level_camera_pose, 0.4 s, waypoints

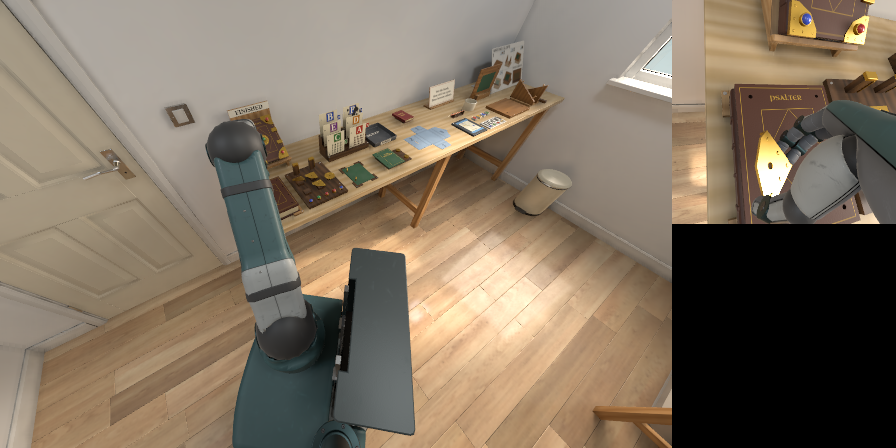R -319 656 676, -22 91 -35, 14 39 91, 46, tips 15 16 124, 24 77 125, 6 77 125. Base. Head -82 52. Camera 774, 0 79 62, 100 0 0
R420664419478591465514539591046t500500500i500500500m500500500 B500500500 E500500

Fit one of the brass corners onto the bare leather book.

R422664415453581465559558556032t501510499i499495499m500495499 E501500
